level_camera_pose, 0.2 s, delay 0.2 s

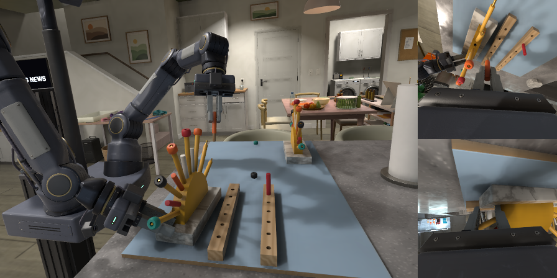R -107 307 486, 84 54 7, -8 -1 100, 30. L 7 118 690, -6 87 -50, 99 11 8, 11. Base. Camera 361, -2 25 97, 100 7 0
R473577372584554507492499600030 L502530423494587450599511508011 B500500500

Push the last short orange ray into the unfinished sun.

R473580372582557506492500600031 L495531430487577437599515498000
